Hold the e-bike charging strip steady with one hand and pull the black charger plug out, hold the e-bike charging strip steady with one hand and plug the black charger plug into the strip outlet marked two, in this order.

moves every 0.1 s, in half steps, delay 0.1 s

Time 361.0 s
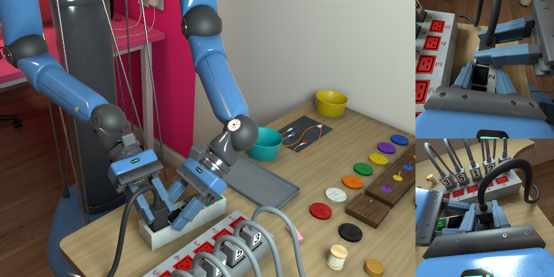C533 R486644394552548430420499440033e397600486 L488652401438562453440500580050e503583498

R498480495506498487500
R503484497502498496500 L495528507
R510490502492500509500
R505492498496502505500
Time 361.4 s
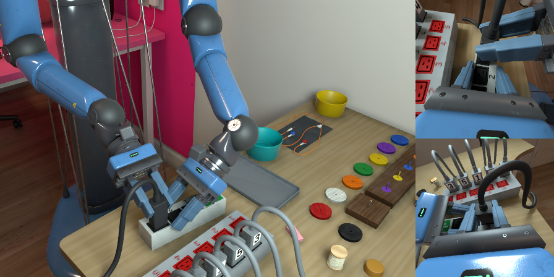C533 R487640394554547430421500439033e396599487 L488652401437562453440500580050e503582497

R495492491505500493500
R494492493506500496500
R499492497501500503500 L495526507
R497498507500500504500 L498516505
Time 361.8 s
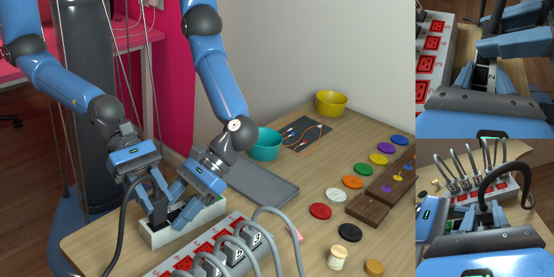C533 R486637394554547430420501440033e396600487 L488652401437562453440500580050e503582497

R490504513 L499506502500500500500
R492504509 L499504502
hold
hold
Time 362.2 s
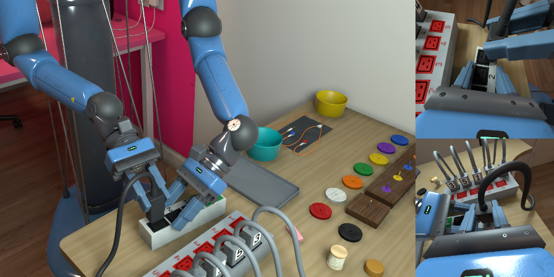C533 R485638396553548430420500440033e394599489 L488652401437562453440500580050e503584498

hold
hold
hold
R502500501 L499500502500500500510
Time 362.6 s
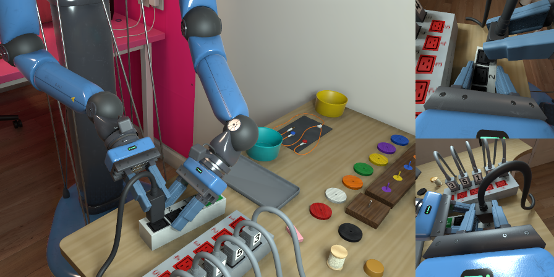C533 R485638396553548430420500440033e394599489 L488652401437562453440500580050e503583498

R504500502 L499500502500500500509
R505500502
R505500502
R507500503502500501500
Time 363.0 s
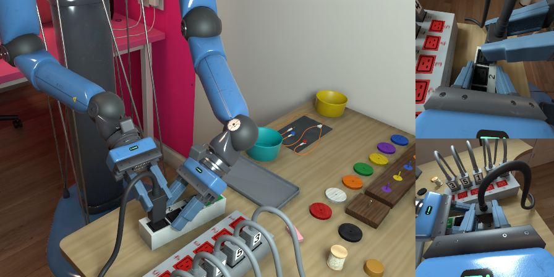C533 R486638396553548430420500440033e394599489 L488652401437562453440500580052e503584499

R509500504 L504500502
R518500508501500503500 L517498512
R528500510 L530498522
R534502513503500503500 L536500529
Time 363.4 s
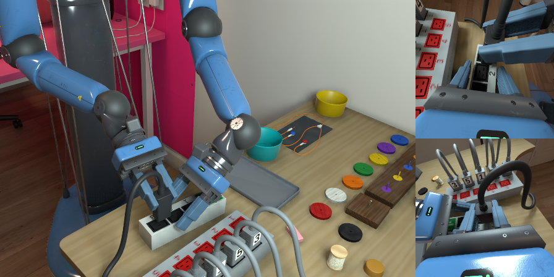C533 R489638397552549431420500440033e395600487 L491652403438562453440500580059e503584500

R531504514 L536500527
R522504510502500501500 L524500519
R511504505 L511498509
L503500503
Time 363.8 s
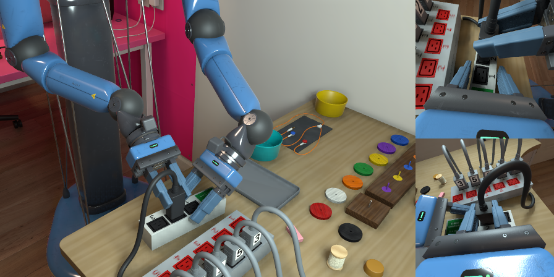C533 R495639399552551431420500440033e398600484 L497652408437562453440500580059e505586504

hold
L500500500
hold
hold
hold
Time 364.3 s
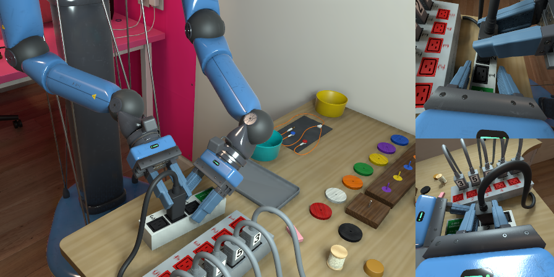C533 R495639399552551431420500440033e399600484 L497652408437562453440500580059e505586504

L499498502
hold
hold
L499500502
hold
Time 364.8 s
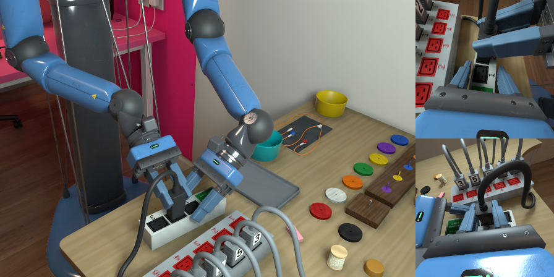C533 R495639399552551431420500440033e399600484 L497652408437562453440500580059e505587504

hold
R499500502 L500498500500500500460
R498502504 L500498500500500500460
R499504502 L500500500500500500460
R500506500
R500508500 L500500500500500500490
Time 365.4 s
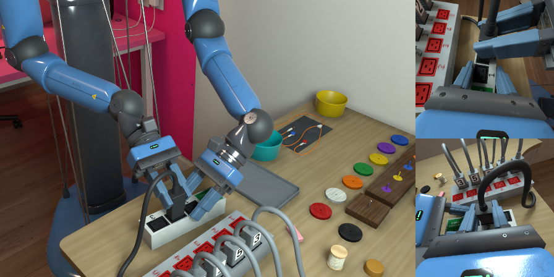C533 R495640400552551431420500440033e398600484 L497652408437562453440500580050e505587505

R499510502 L500500500500500500490
R499514502501500503500 L500500500500500500490
R497520501
R495526502503502503500
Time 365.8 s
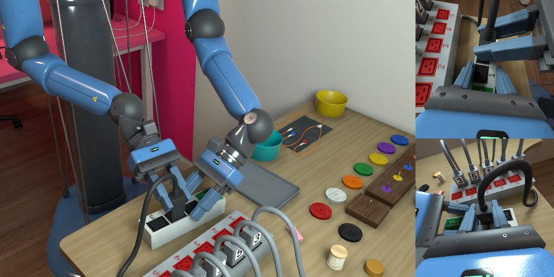C533 R495642400552551431420500440033e399600484 L497652408437562453440500580050e505587505

R493536501505502504500
R492540503
R490548502506500507500 L500500500
R490550502
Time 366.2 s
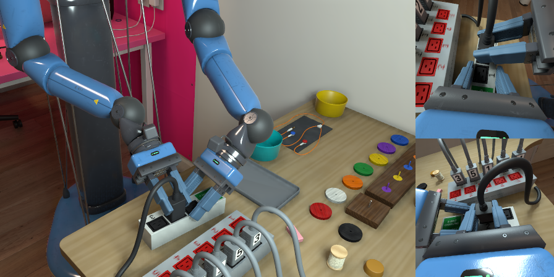C533 R495644400552551431420500440033e399600484 L497652408438562453440500580050e505586504

R490544502508502508500
R490544502
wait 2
R494524499505502504500 L499508502
R496508498502500501500 L498514504502500501500
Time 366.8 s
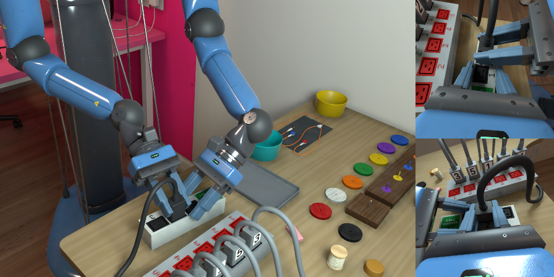C533 R495646400552551431420500440033e400600483 L497652408438562453439500580050e505586504

R502496496500500500500 L498520504
R503488497499500497500 L498524505
R503486497
hold
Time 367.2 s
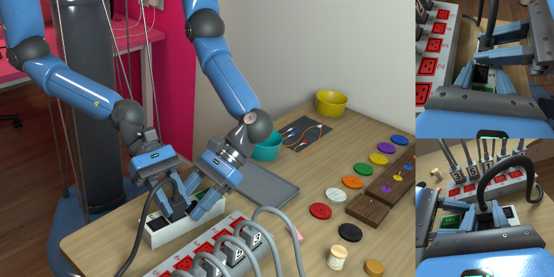C533 R495646400552551431420500440033e399600484 L497652408437562452439500580050e505587504

hold
R502492496498500499523 L498512504503500499514
R501496498500500500500 L500500500501500498500
R498498499 L499498502
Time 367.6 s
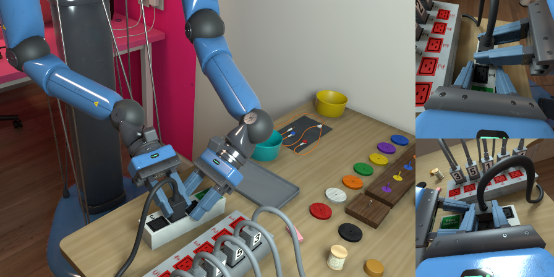C533 R495646400552551432420500440033e399600484 L497652408437562452439500579050e505587505

hold
hold
R496502505 L502496501
R491494511 L510488507
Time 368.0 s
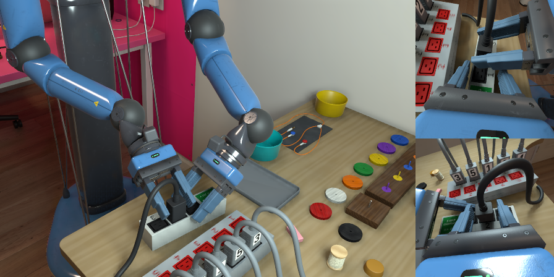C533 R495645400552551431420500440056e399600484 L497652408438562453439500580064e505587505

R481484522 L521478516
R470470539 L535464526
R462458553 L546450535
R460450557 L549440539
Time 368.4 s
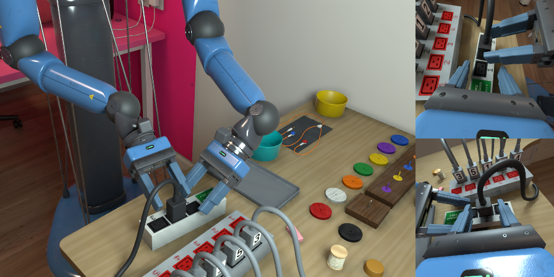C533 R491641405552551432420500440056e394599487 L502647411438562453439500579064e505589509

R462450553 L547442538
R469458541 L537452529
R477470527 L526464520
R487484514 L514480508
